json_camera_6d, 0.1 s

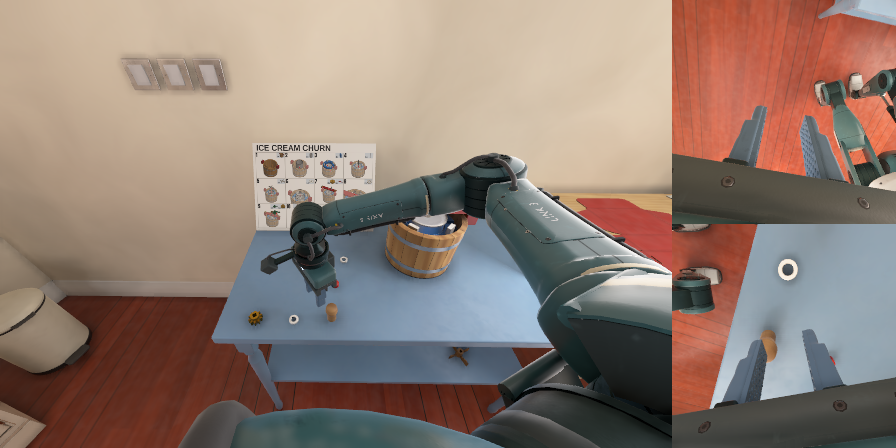R -47 162 554, 1 78 63, -55 -52 65, 36. L -444 108 234, 0 78 63, 100 3 -4, 34. Base. Head -23 39. Camera 562, 0 -78 -63
{"right": {"position": [-0.047, 0.162, 0.554], "rotation": [-0.833, 0.352, -0.427, -0.554, -0.520, 0.651], "gripper": 0.036}, "left": {"position": [-0.444, 0.108, 0.234], "rotation": [0.052, -0.626, 0.778, 0.999, 0.034, -0.039], "gripper": 0.034}, "base": [0.000, 0.000, 0.000], "head": [-0.401, 0.680]}

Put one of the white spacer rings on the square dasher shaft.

{"right": {"position": [-0.086, 0.190, 0.570], "rotation": [-0.759, 0.413, -0.503, -0.651, -0.473, 0.593], "gripper": 0.036}, "left": {"position": [-0.444, 0.108, 0.234], "rotation": [0.052, -0.626, 0.778, 0.999, 0.033, -0.040], "gripper": 0.034}, "base": [0.000, 0.000, 0.000], "head": [-0.400, 0.680]}
